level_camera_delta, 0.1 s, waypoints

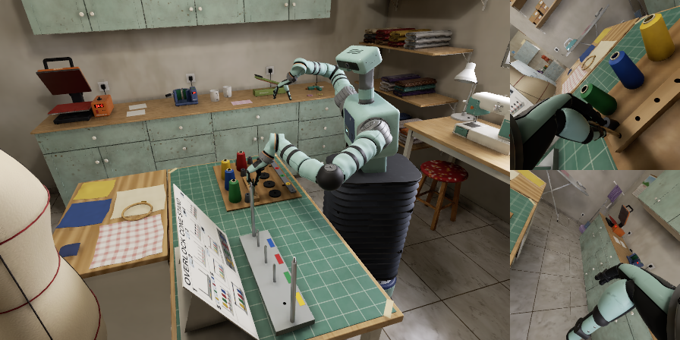R 140 466 1712, 0 100 0, -89 0 45, 81, tips 13 -10 103, 18 89 104, 3 90 105. L -30 656 1077, 0 100 0, 96 0 29, 0, tips 13 -34 105, 20 -47 105, 5 -43 105. Base. Camera 1607, -2 48 88, 100 4 0

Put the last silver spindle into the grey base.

R500500500500499500500 L518476471500499500501t501494498i499503500m500501499 B501501500
